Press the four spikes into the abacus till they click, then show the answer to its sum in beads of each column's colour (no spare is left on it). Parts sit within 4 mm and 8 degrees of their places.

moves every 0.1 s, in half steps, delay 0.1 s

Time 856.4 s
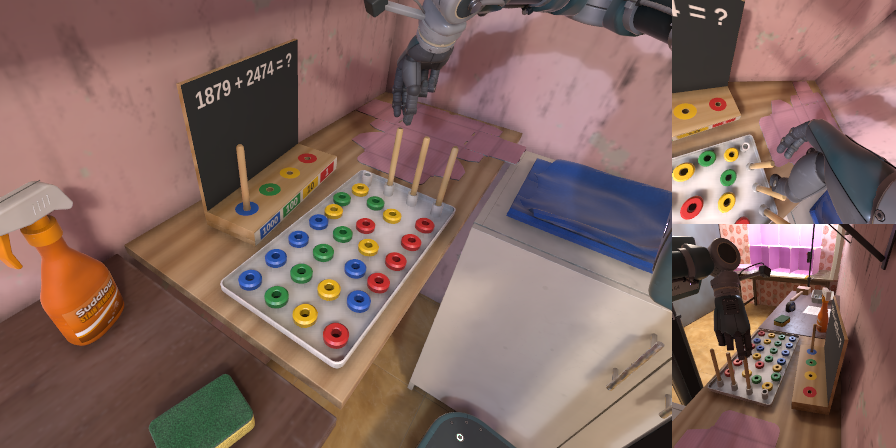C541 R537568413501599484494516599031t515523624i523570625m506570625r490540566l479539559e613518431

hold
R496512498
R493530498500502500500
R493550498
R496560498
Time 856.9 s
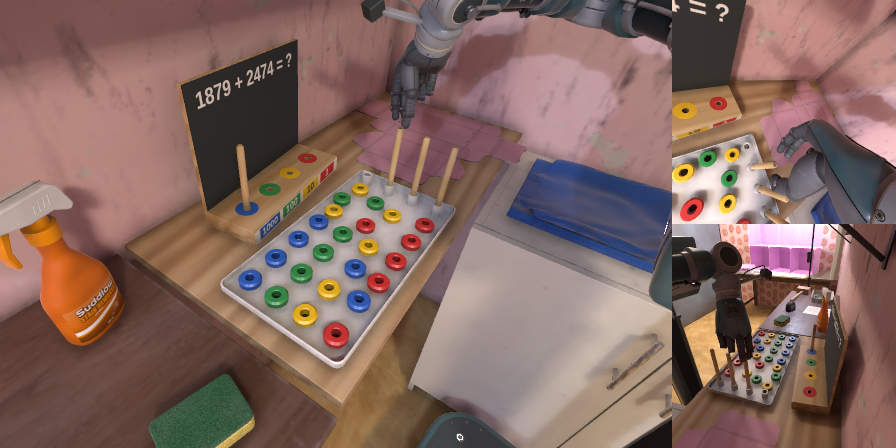C541 R536571413501599484494516599031t515523624i523570625m506570625r490540566l479539559e613520431

R500566497
R500564497
R500562497
R500556497
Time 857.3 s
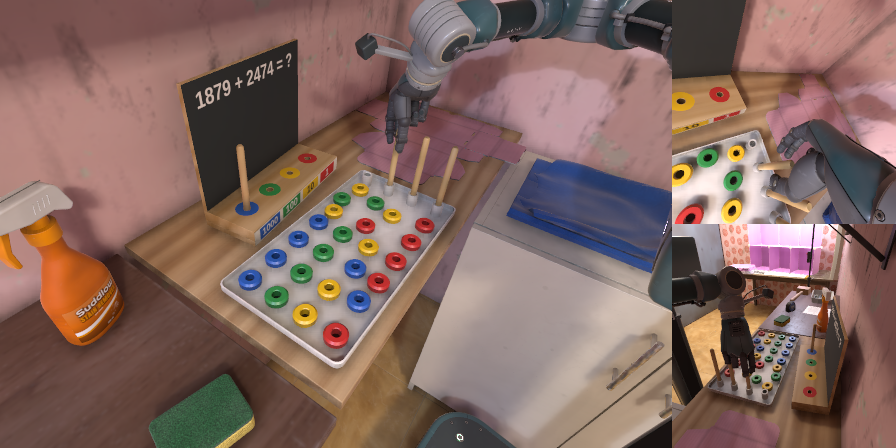C541 R536584413501599484495516599031t515523624i523570625m506570625r490540566l479539559e612526431

R500550497
R500540497
R500526497
hold
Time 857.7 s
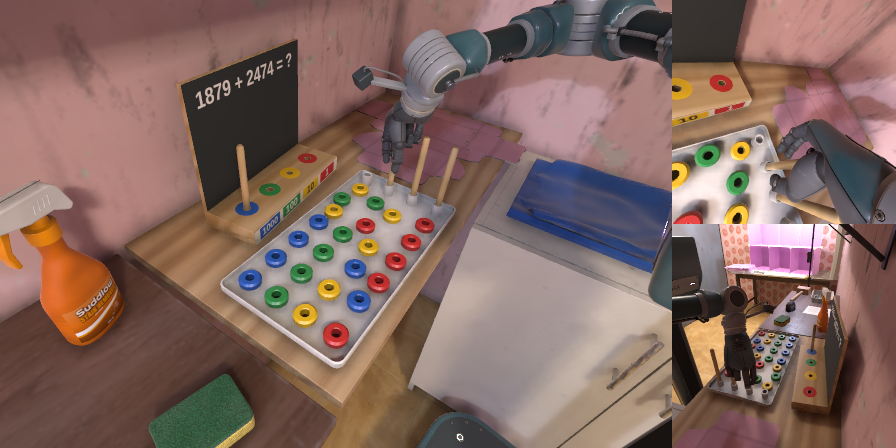C541 R536594413501599484495516599031t515523624i523570625m506570625r490540566l479539559e612531430

hold
hold
Rt500504500i500495500m500496500
hold
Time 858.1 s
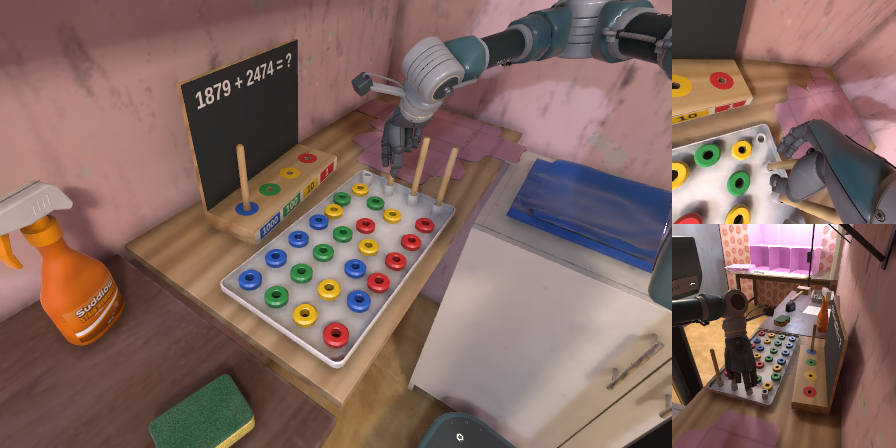C541 R536596413501599484495516599031t515523624i523570625m506569625r490540566l479539559e611531430

Rt500504500i500495500m500496500
Rt500504500i500495500m500496500
Rt500504500i500495500m500496500
Rt500504500i500495500m500496500
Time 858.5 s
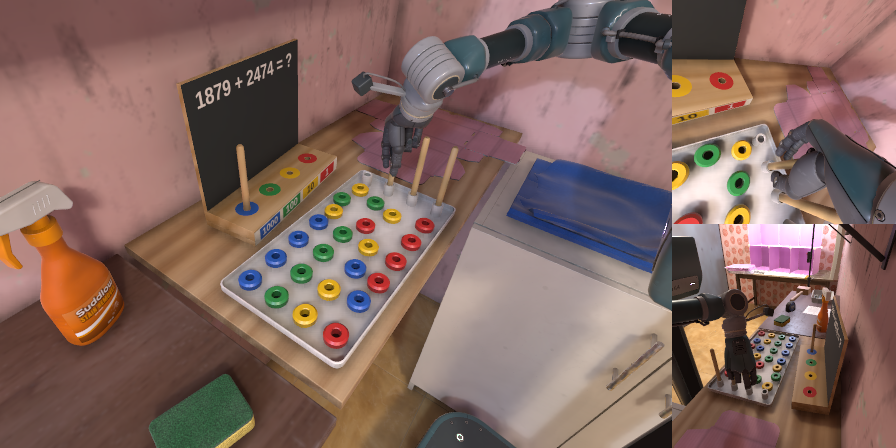C541 R536596413501599484495516599020t515529624i523563626m506564625r490540566l479539559e611531430

Rt500504500i500495500m500496500
Rt500504500i500495500m500496500
Rt500504500i500494500m500496500
Rt500504500i500494500m500496500
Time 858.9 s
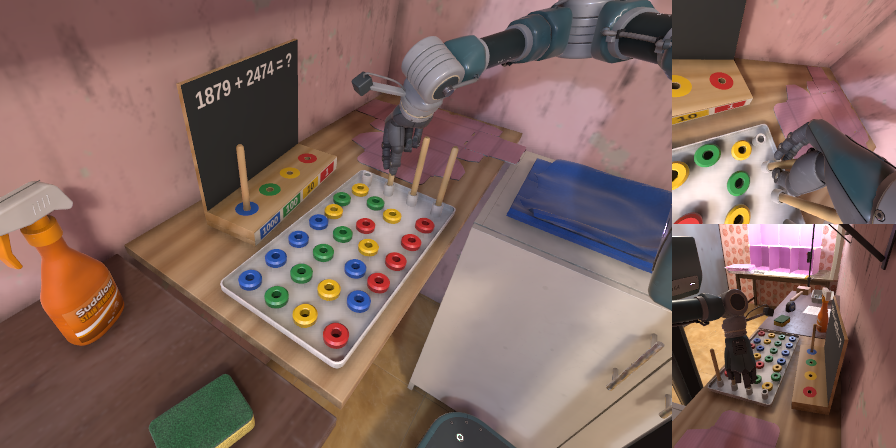C541 R536596413501599484495516599009t515533624i523557626m506559625r490540566l479539559e611531430

Rt500504500i500494500m500495500
Rt500501499i500499499m500499499
Rt500506498i499498498m500498498r500500499l500500499
Rt500509497i499498498m500497498r500500497l500500497
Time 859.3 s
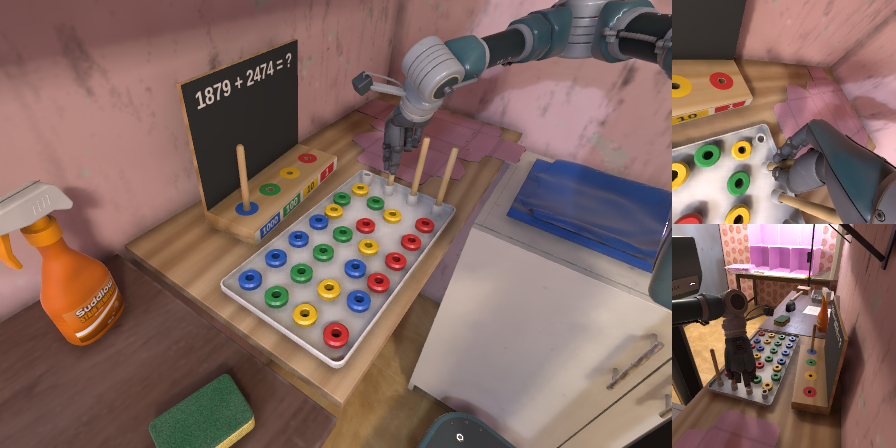C541 R536596413501599484495516599005t516535624i524552626m506557625r490540566l479539559e611531430

R500490497t500508498l501500497
R500470497r500500497
R500454497i500497499m500495498r500500497l501501498
R499448496l500500498
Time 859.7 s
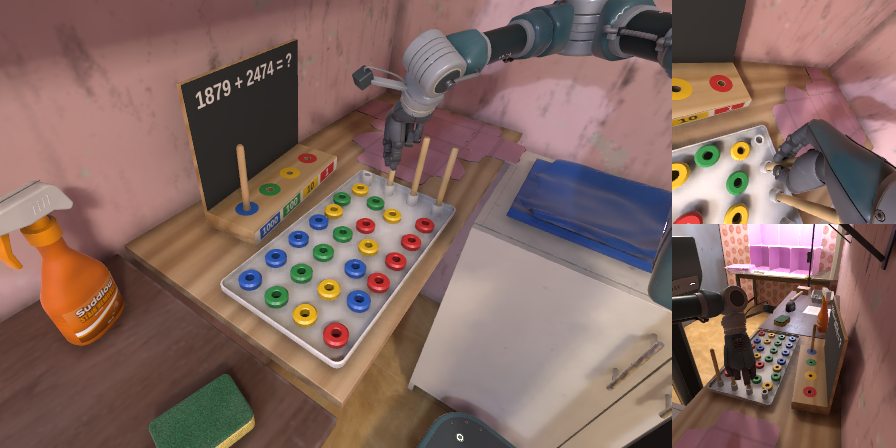C541 R536592413501599484495516599003t516537624i523552625m506558625r490540563l479539556e612530430

R486456494500498500500r500500497l500500498
R462470491500494500500m500494498r500500497l500500498
R435484489500492500500
R413492485500492500500t500507498i499499500r500501498l500501498
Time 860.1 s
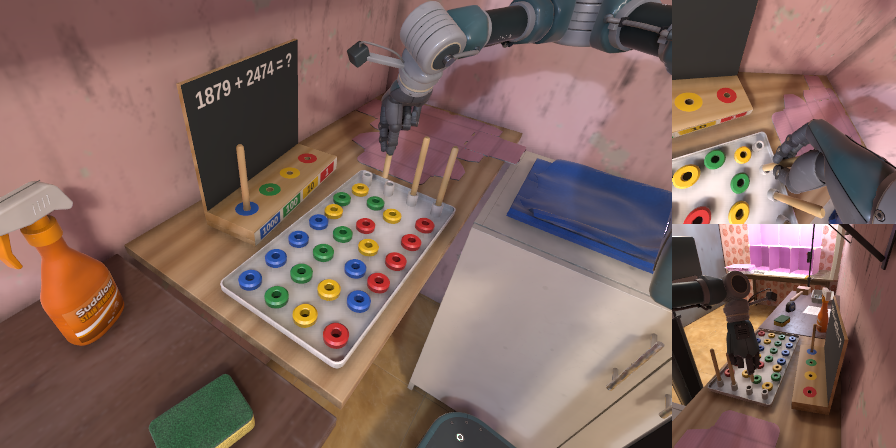C541 R531585412501599484492516598002t516537624i524551625m507557625r490540559l479540554e609527430

R400494480500492500500
R395496477501490501500
R393496476501490501500m499494497r500501498l500501499
R395498477501492501500
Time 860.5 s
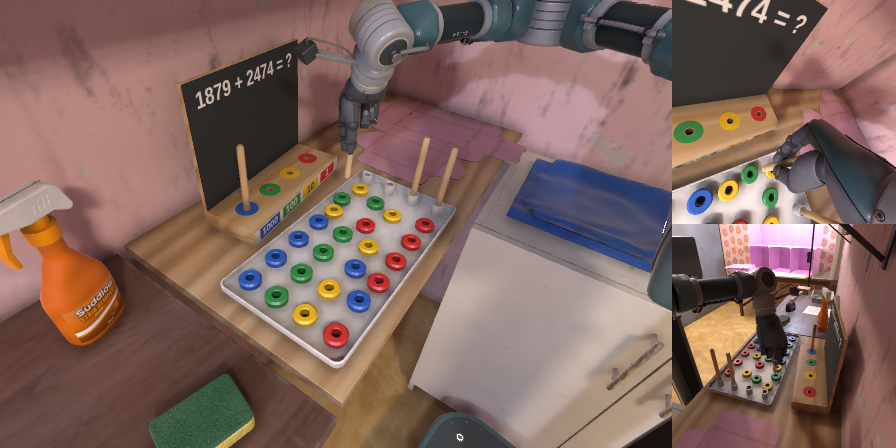C541 R510584409502599484486516598002t516537624i523552625m507557626r490541558l478540552e592526426

R396496476501492501500
R396498476501492501500r499502499l500501499
R406496478500492500500
R422498480500492500500
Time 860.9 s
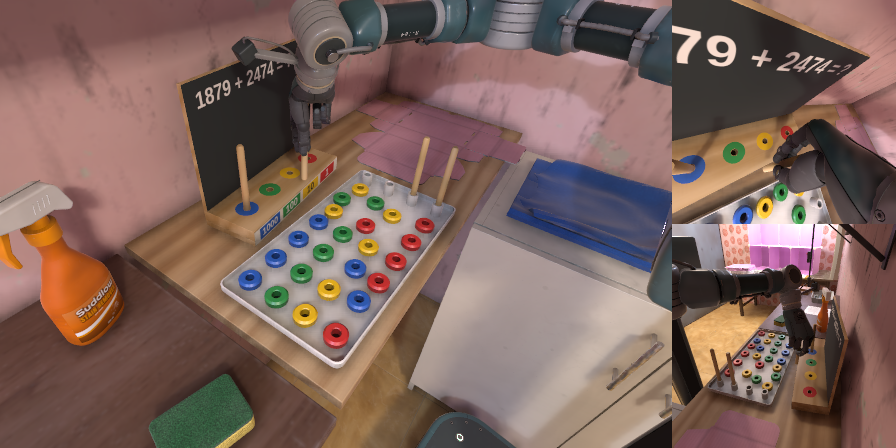C541 R489583404503599485481516597002t516537624i523552625m506557625r490542556l478542551e574526417

R445504488501494501500
R468516494
R486520499
R494512500
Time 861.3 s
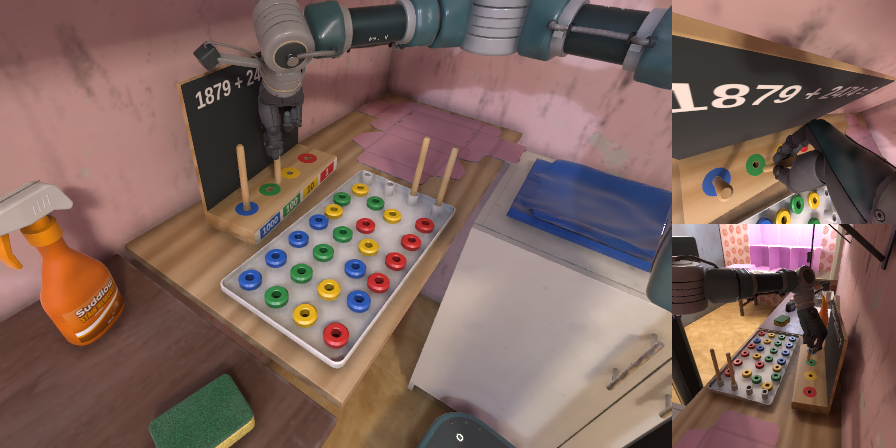C541 R479585402504599485477516596002t516537624i523552625m506557625r490543556l478542551e564527409

hold
hold
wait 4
R499500496
R495500494
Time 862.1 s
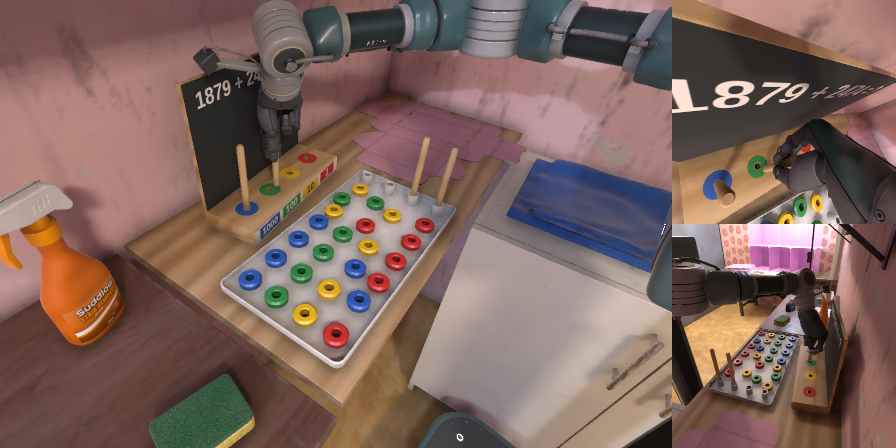C541 R478586403503599485477515596002t516537624i523552625m506557625r490543556l478542551e564527408

R490502493
R489502494
R489502494
R489502494t499507498i500499500m500493497
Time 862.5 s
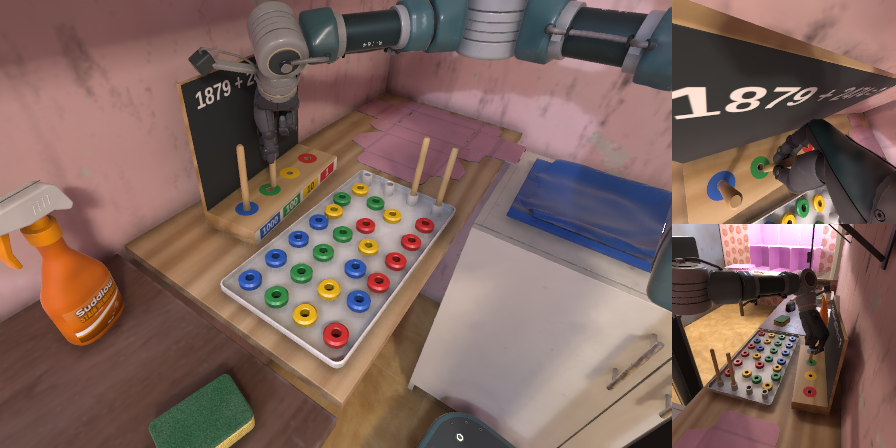C541 R477586402503599485477515596002t516537624i523552625m506557625r490543556l478542551e562528407

R493504495
R499508499
R503510500
R504510502
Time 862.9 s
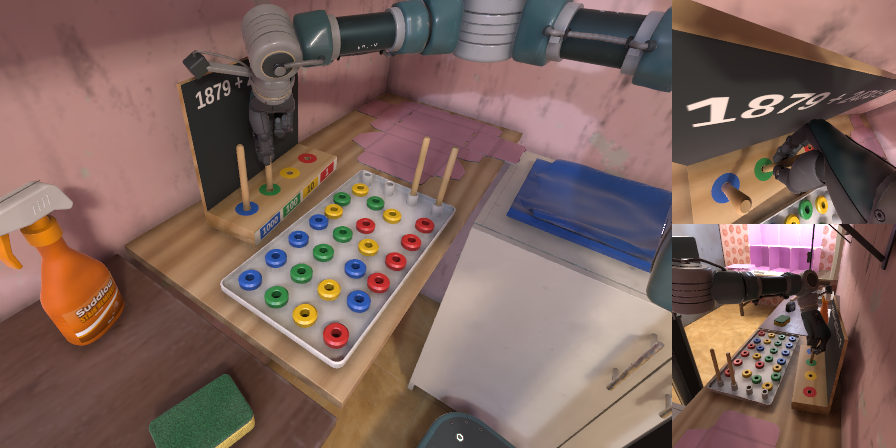C541 R475587402503599485477515596002t516537624i524552625m506557625r490543556l478542551e561528406

R503510500
R501508499
R500508497
R500508497
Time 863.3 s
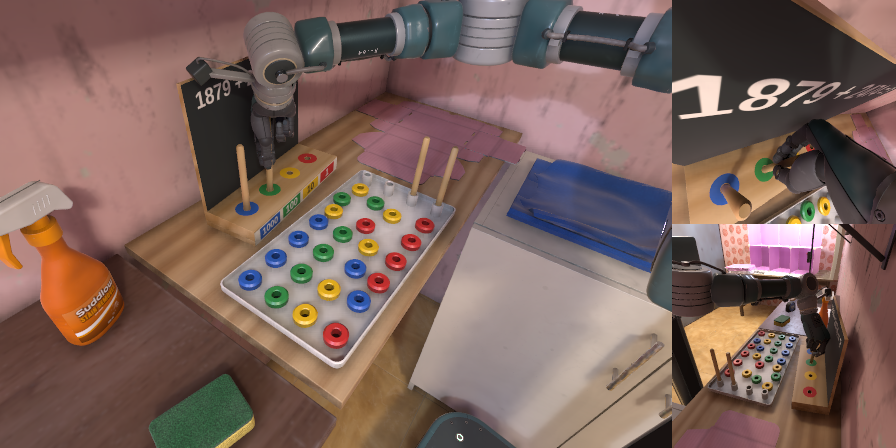C541 R475590402503599485477516596002t516537624i524551625m506557625r490543556l478542551e561529406

R501498499
hold
hold
hold
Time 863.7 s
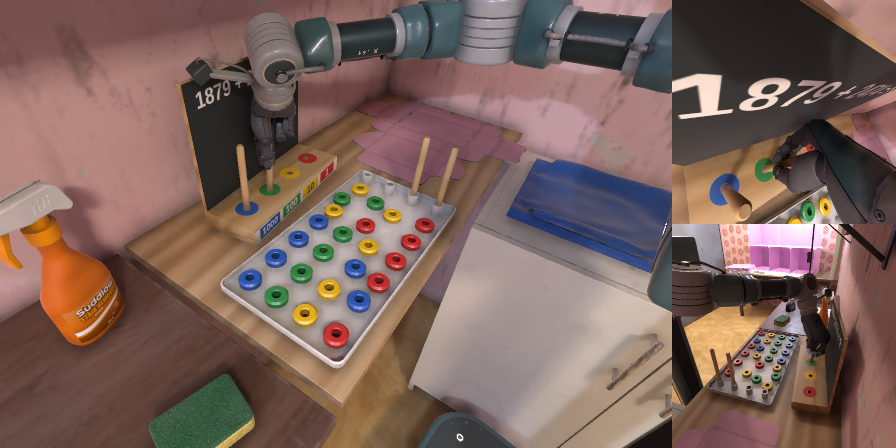C541 R475590402503599485477516596002t516537624i524551625m506557625r490543556l478542551e561529406

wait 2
R502500496
R503504494501500499500
R505508493
R503512492
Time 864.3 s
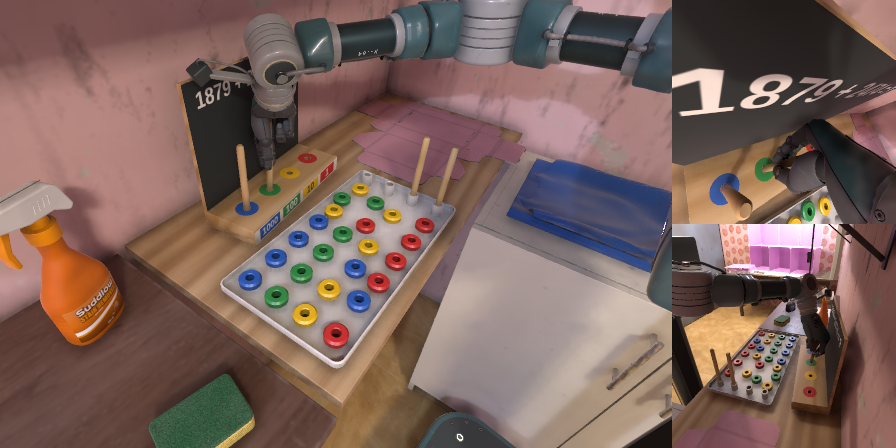C541 R475590402503599485477515596002t516537624i524551625m506557625r490543556l478542551e561529406

R502516490
R502518490
R502520493
R502520496
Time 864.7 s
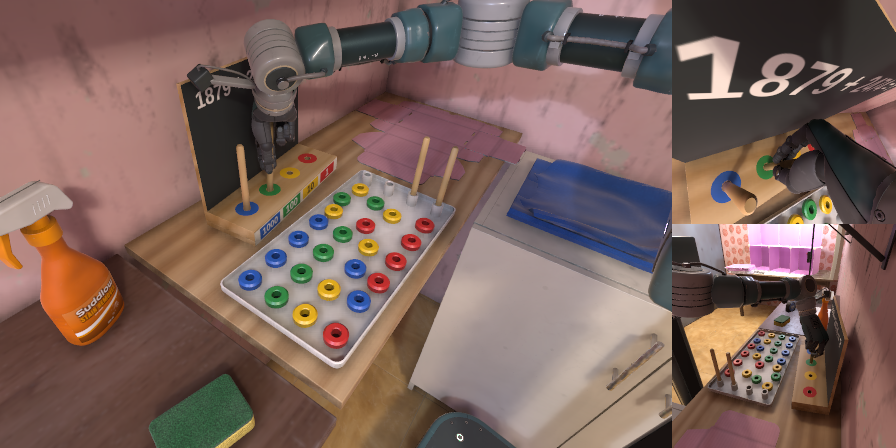C541 R476591401504599485477515596003t516536624i523551625m506556625r490543556l478542551e561530405

R502520496
R502522496
R502518496
R502520496t498509497m500497498
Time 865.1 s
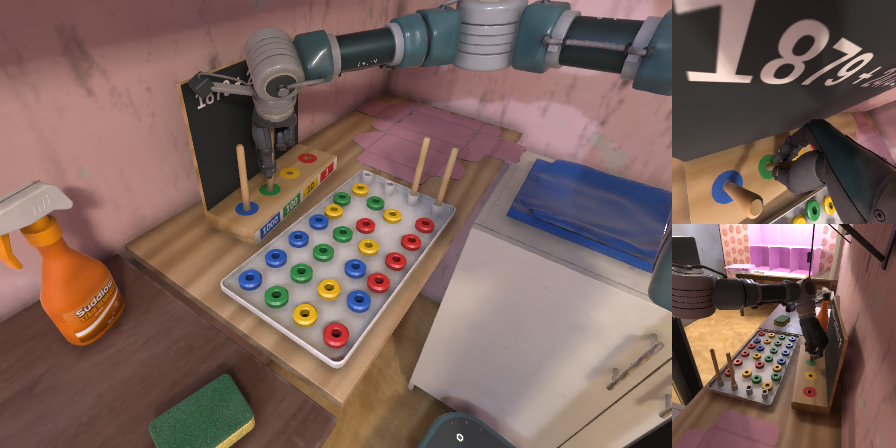C541 R476594401504599485477515596003t516535625i523551625m506555624r490543556l478542551e561531405

R500522497
R501524499
R503524497
R503528497
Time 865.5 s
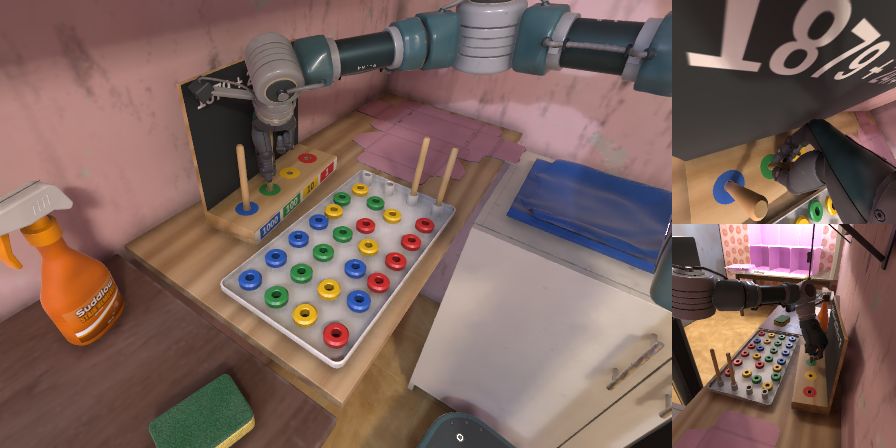C541 R476595401503599485477515596004t516534625i523551625m506555623r490543556l478542551e560532405

R503532497t500510497i499497498m500498500
R503536497
R504540499
R504542499
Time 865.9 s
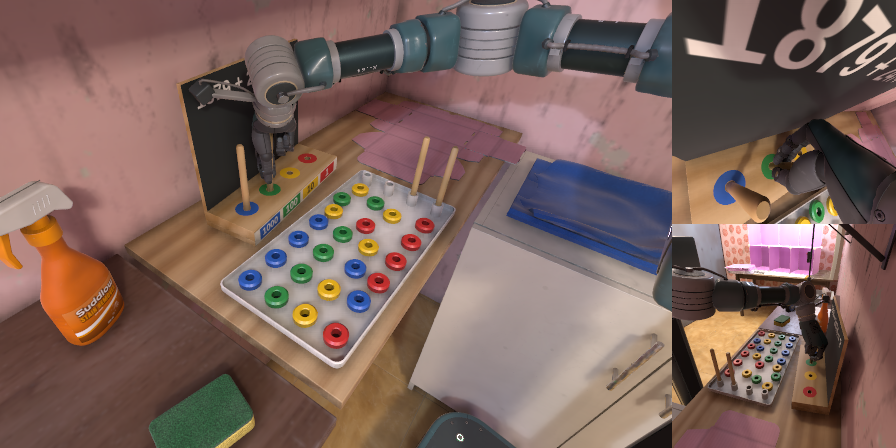C541 R475596401503599485477515596003t516534625i523549624m506555624r490543556l478542551e560533404

R499500499500500500500
hold
hold
hold
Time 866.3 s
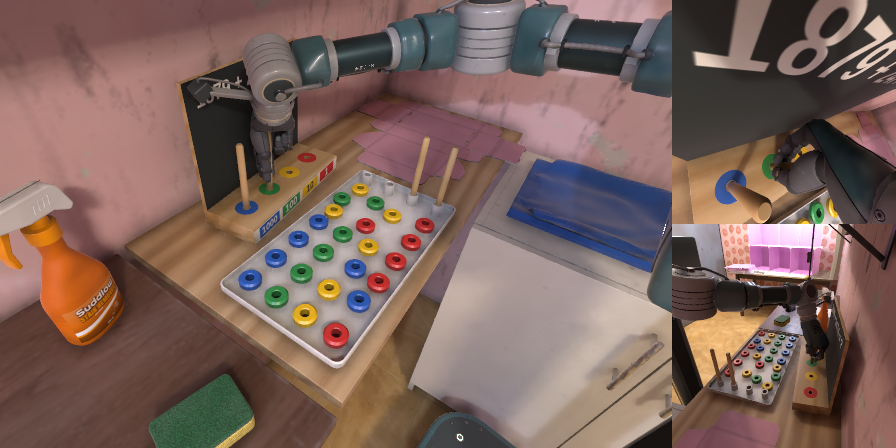C541 R475596401504599484477516596003t516534624i523549624m506556624r490543556l478542551e560532404

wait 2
R502500496
R502498496
hold
R502498496
Rt500506499i500501501m500497499r500500501l501499501
R502498496
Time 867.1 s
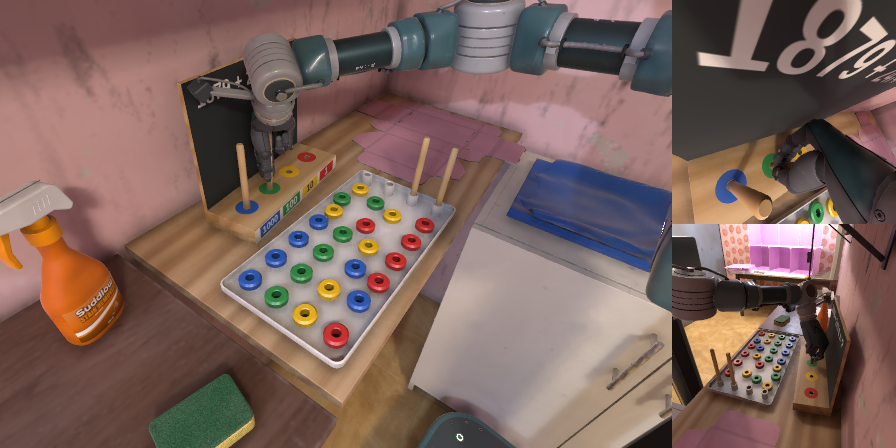C541 R475595401504599485477516596003t516535625i523550624m506557625r490543556l478542551e560532405

Rr500499502l501499502
R503502497t500506498i500499499
R501508499
R503512500
R503516500t500508498i500499500m499496498
R503520500t500509497r500501499l500500499
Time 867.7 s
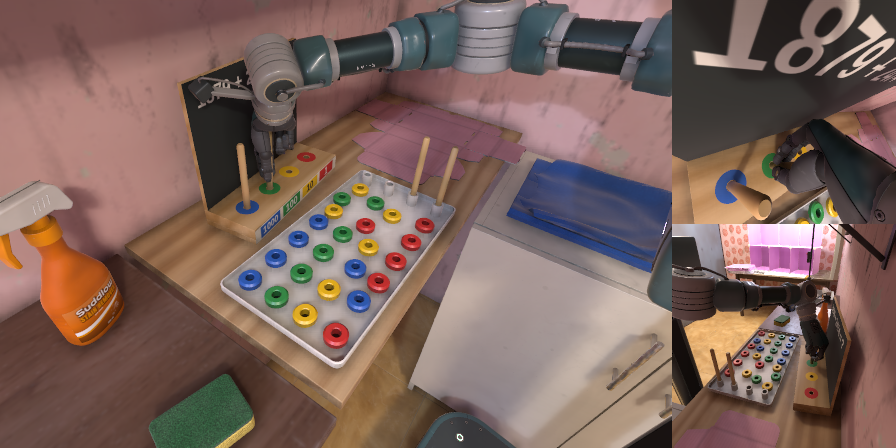C541 R475596401503599485477515596003t516535625i523550624m506556625r490542558l478541553e561532405

R504526499
R503530497r500501498l500501499
R503534497m500497499l500501499
R504538496
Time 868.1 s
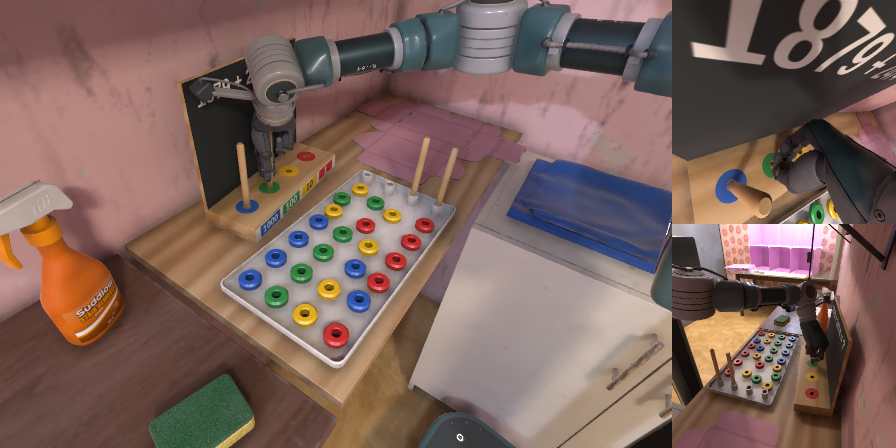C541 R475596402503599485477515596002t516535624i523550624m506556624r490543557l478541552e560532405

R504544496
R506548495
R499500499
hold
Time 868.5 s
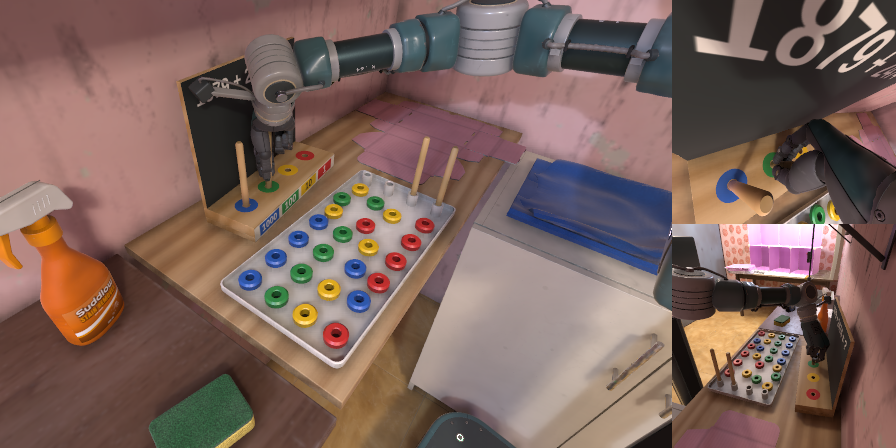C541 R474596402502599485477515596002t517536624i523550624m506557625r490543556l478542551e560533404

hold
R504504496
hold
hold
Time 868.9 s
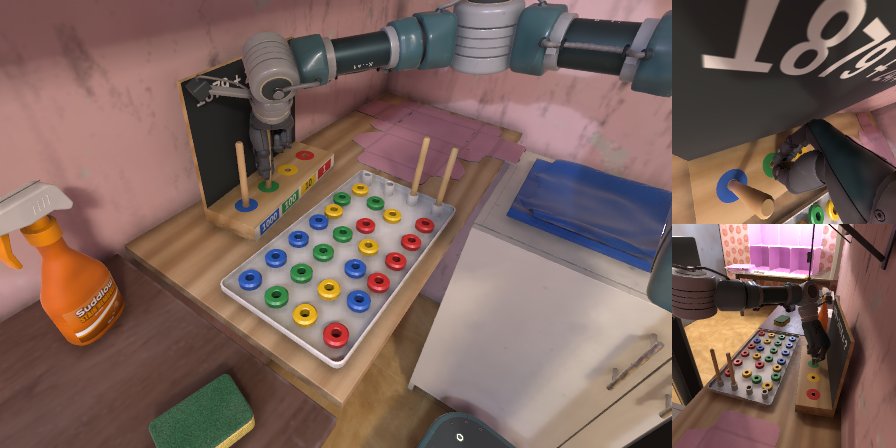C541 R474596402504599485477516596002t516536624i523550624m506557625r490543556l478542551e560532404

R503500497
R503498497
hold
R500498497
hold
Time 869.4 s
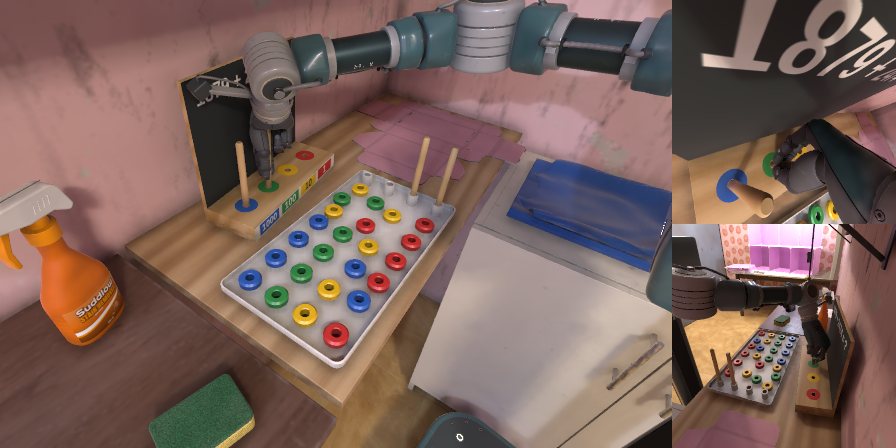C541 R474595402504599485477516596002t517536624i523550624m506557625r490543556l478542551e560532405

Rt499506498
Rt499505499m500497499r500500501l501499501
R501502499
R503506500r500499502
R503510503l500500501
R504516504501500501500t500507498
R504520504
R503524503501500501500t500509497m500497499r500501499l500500499
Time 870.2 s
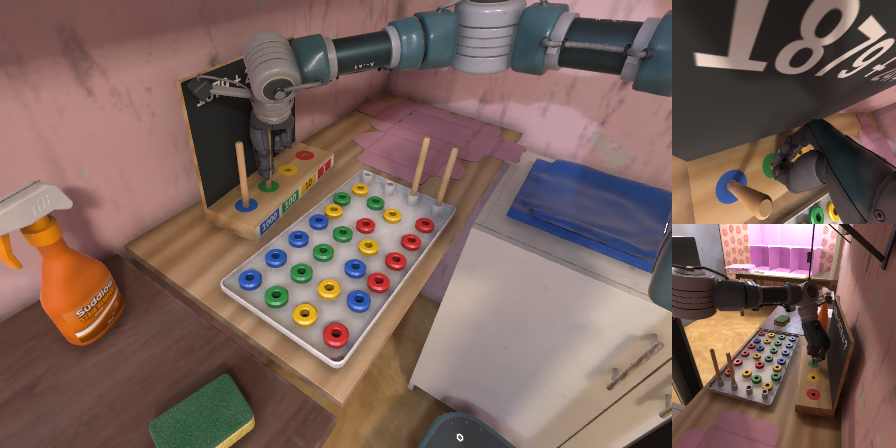C541 R474596403503599485477515596003t516535625i523549624m506556625r490542558l478541553e560532405

R503528503r500501498
R504532502
R503538500i500499500l501501499
R503542500m500498499
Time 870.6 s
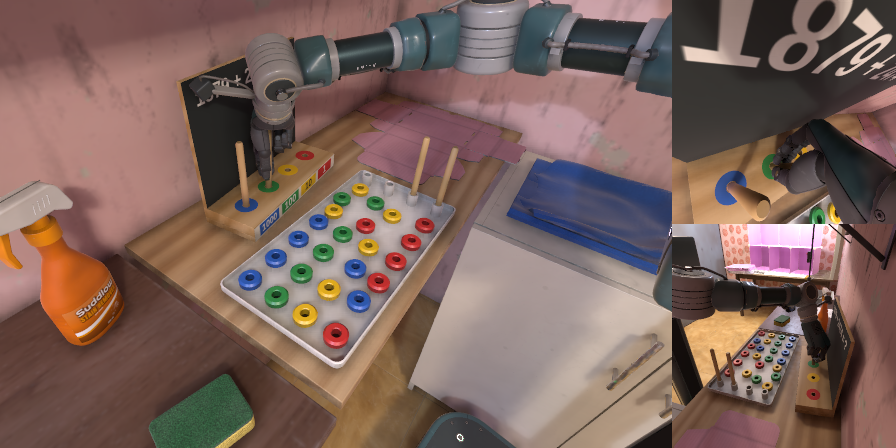C541 R474596403502599485476515596003t517534624i523549624m506555625r490543557l478541552e560532405

R503546500
R504550499
R506556497
R497502500500500500500
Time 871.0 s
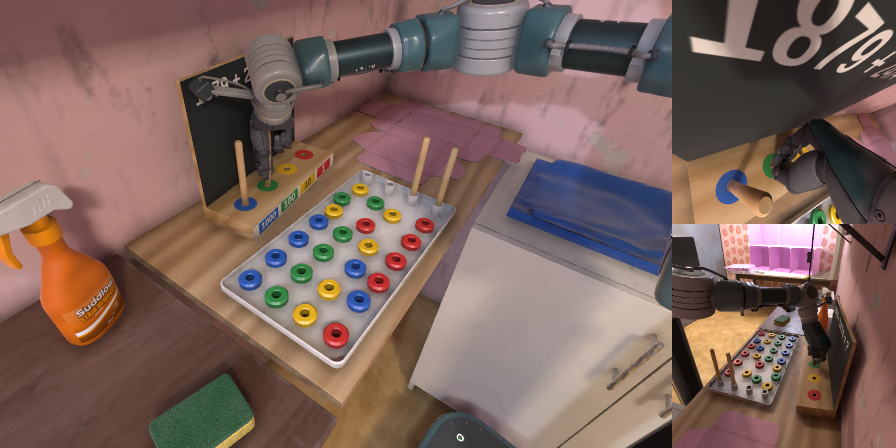C541 R474596403502599485476515596002t517535624i523549624m506556625r490543556l478542551e560533404

hold
hold
hold
hold
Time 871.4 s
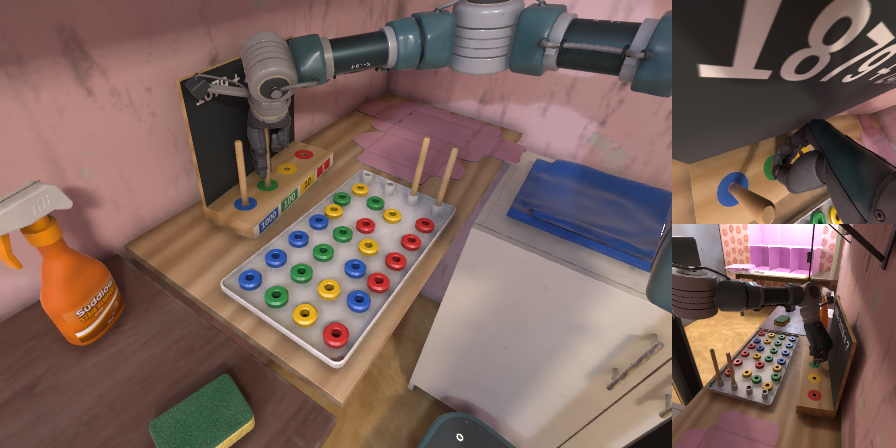C541 R473596404502599484476516596001t517536624i523549624m506556625r490543556l478542551e560532404

Rt498508498
Rm500496499
R504500499
R504498499m500496498
hold
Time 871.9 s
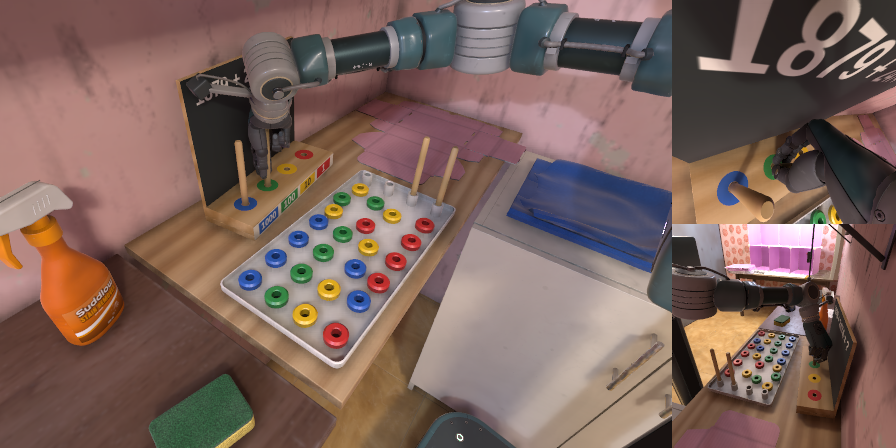C541 R473596404502599485476515596001t517537624i523549624m506556625r490543556l478542551e560532404

hold
hold
R504504499501500499500
R506508500
R508512500501502499500
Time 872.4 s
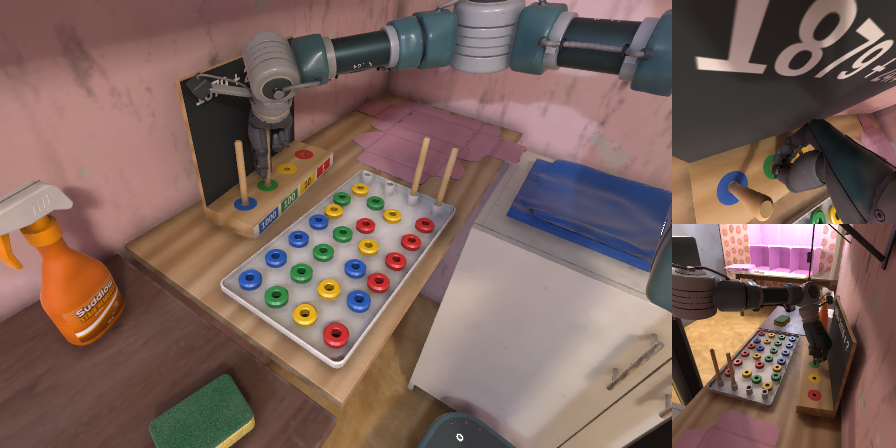C541 R473596404502599485476515596001t518537624i523549624m506556625r490543556l478542551e560532405

R510516502501502499500
R510520502
R508526503
R508530503
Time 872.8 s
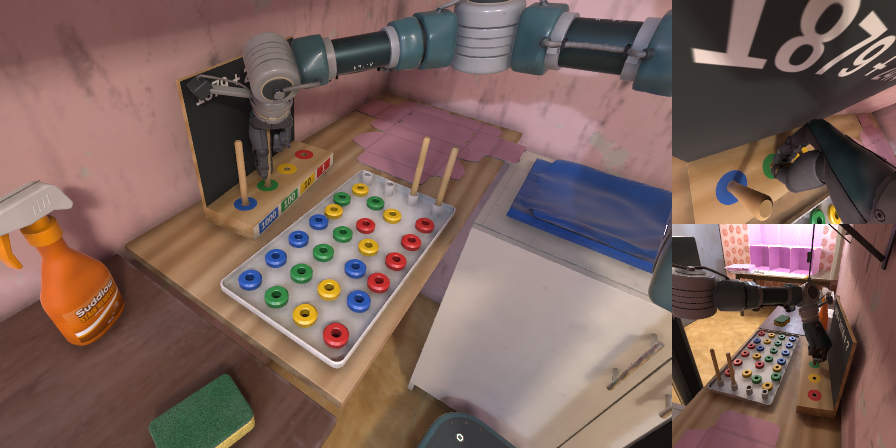C541 R474596404502599485477515596001t519537624i523549624m506556625r490543556l478542551e560532404

R507534502m500497499
R507540502
R507544502
R508548500
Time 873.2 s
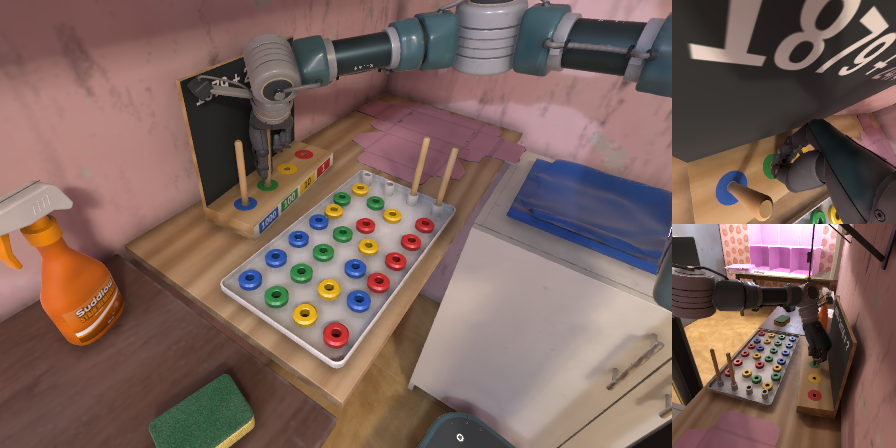C541 R473596404502599485477515596001t519536624i523549624m506556624r490543556l478542551e560532404

R509552498
R497502500500500500500
hold
hold
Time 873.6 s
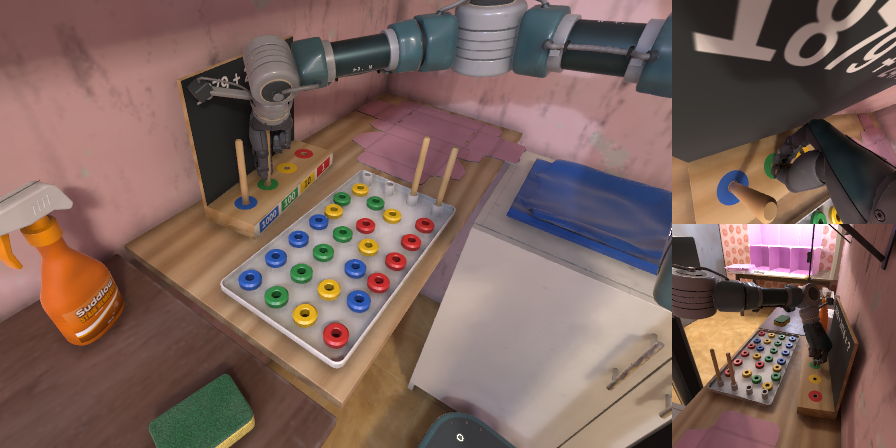C541 R473597404503599484477516596001t518536624i523549624m506556625r490543556l478542551e559532404

Rt498509497i499498499m500497499
hold
hold
R504500499
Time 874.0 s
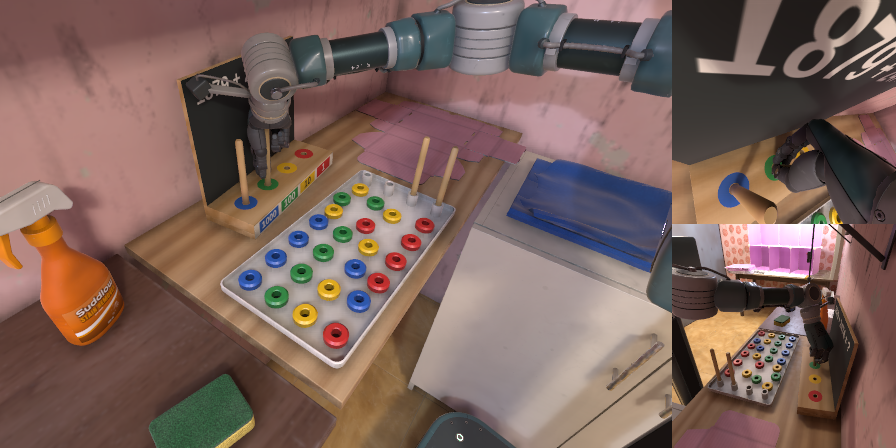C541 R473596405502599484477516596000t518537624i523549624m506555625r490543556l478542551e560532404

R504496499
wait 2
Rt499506498i500499500m500497499
Rt500502500m500499500
Rt500499500i500501500m500501500
Rt499499500
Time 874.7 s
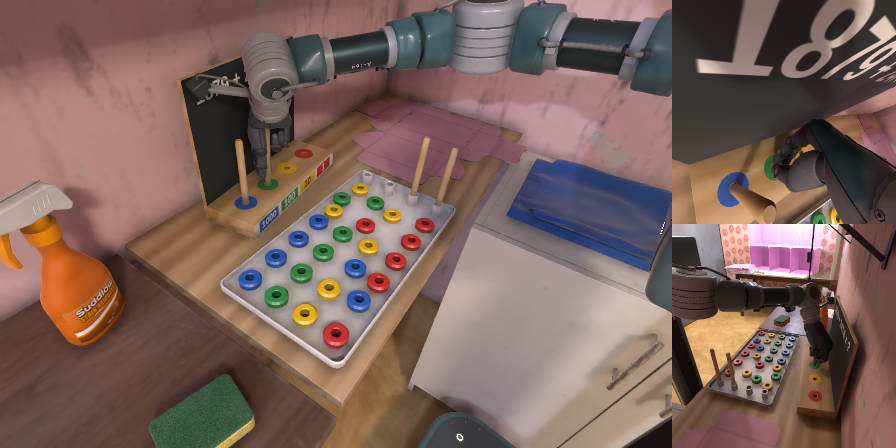C541 R473596405502599485477515596001t519536625i523549625m506556625r490543556l478542551e560532404

Rt499498500i500502500m500502500
Rt499497500i500503500m500503500
Rt498494500i500508500m500506500r500499501l500499501
Rt497487500i500516501m500511500r500498504l500500503
Rt496485499i501516501m500510500l500499503
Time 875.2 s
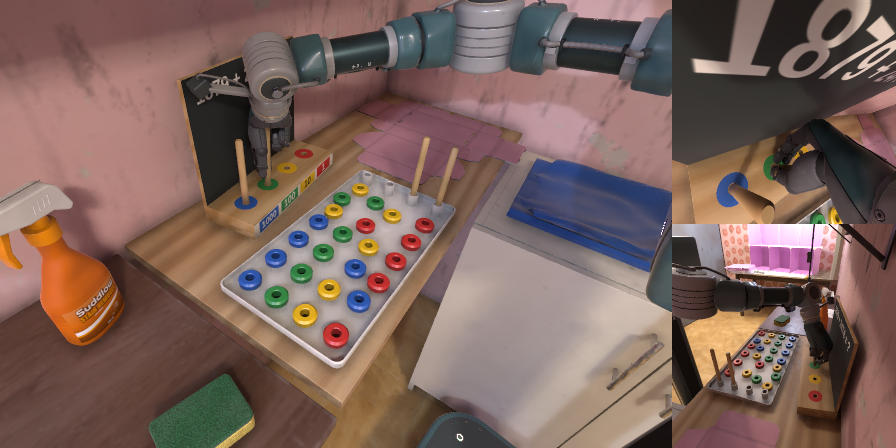C541 R473596405502599485477515596008t519533625i523553624m506559625r490543556l478542551e560532404

Rt496486499i501512501m500507500r500497504l501498506
Rt496491499r500499505
Rl500500503
Rt498499500r500501503l500500502
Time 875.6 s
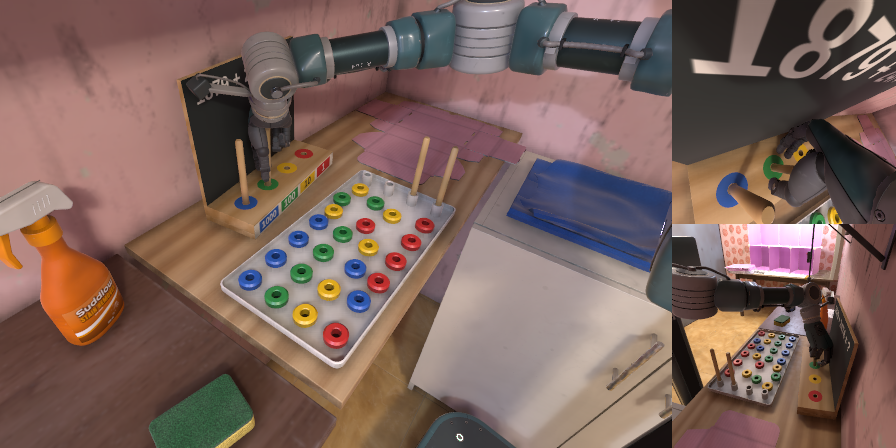C541 R473596405503599485477515596037t515517624i524569625m506569625r490539562l479540557e560532404

Rt499501500r500500502
R502494496t500503500r500500502
R502476496t500504500l500499501
R502454496t501504500
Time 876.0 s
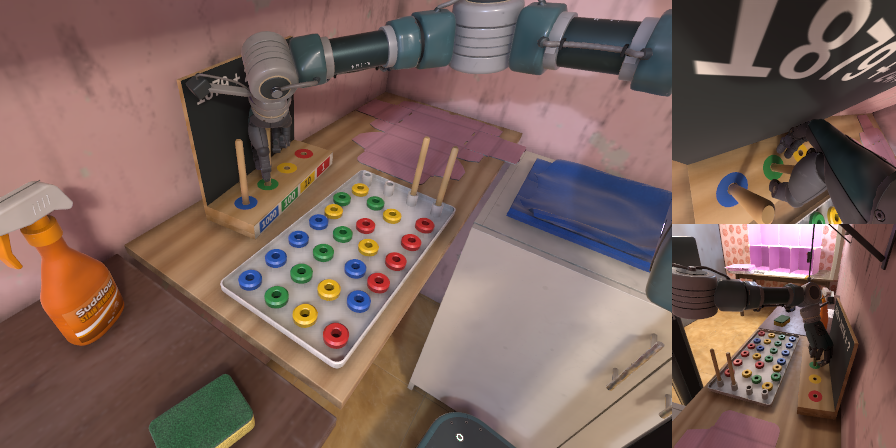C541 R473596405503599485477515596037t513517624i524570626m506570625r490540566l479540559e560532404

R501438499t501504500
R501432499t501504501
R502430496t501503501
R504428496
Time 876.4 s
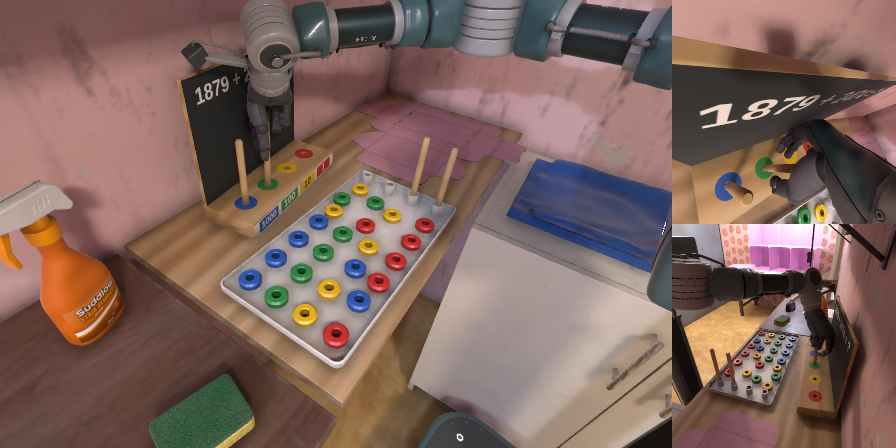C541 R473583405502599485477515596032t514522624i524570626m506570625r490540566l478539560e561526406

R509430495
R512432495500502497500
R512442495
R509454495
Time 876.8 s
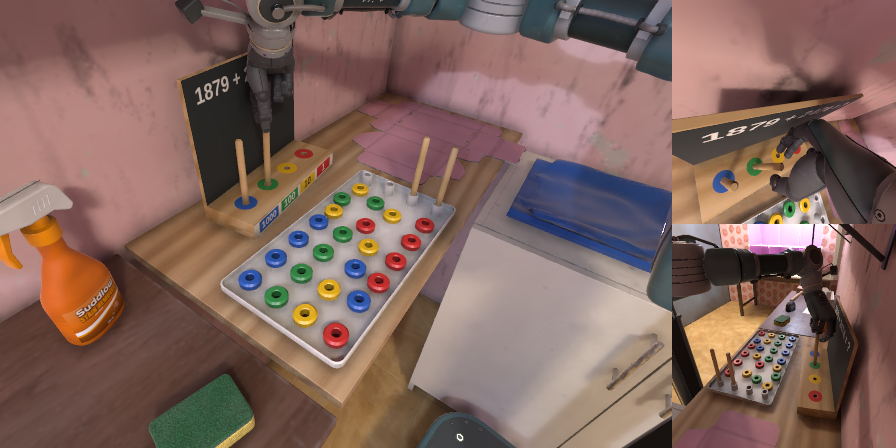C541 R475569404503599485478515596031t515523625i524570626m506570625r490540566l478539560e562518407

R504474496
hold
hold
hold
R502500496
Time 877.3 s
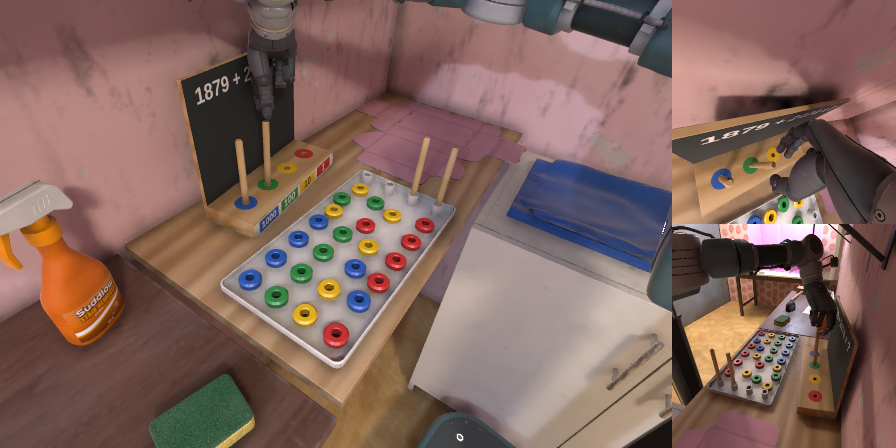C541 R476565404503599485478515596031t515523625i524570626m506570625r490540566l478539560e562515407

hold
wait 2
R497512497
R496528498499498499500
R497544497
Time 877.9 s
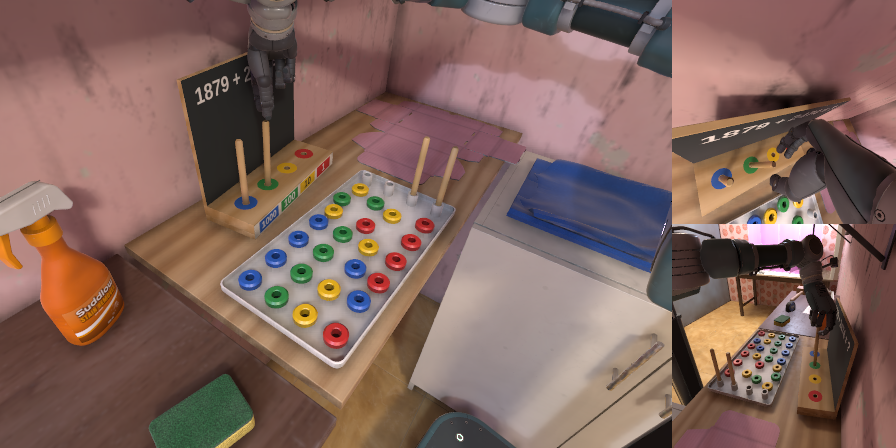C541 R476566404503599485478515596031t515523625i524570626m506570625r490540566l478539560e562516407

R499552499
R500556500
R499554501
R499550499
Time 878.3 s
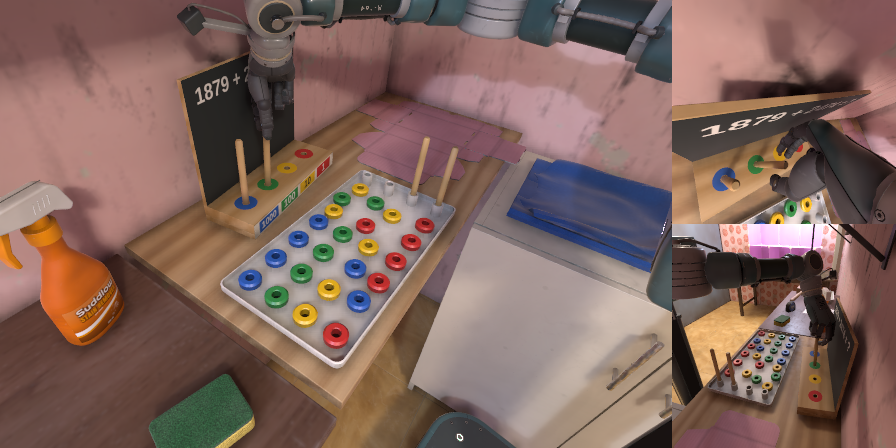C541 R475576404504599485477516596031t515523625i524570626m506570625r490540566l478539560e561521407

R499544499
R499542499
R500540500
R500538497
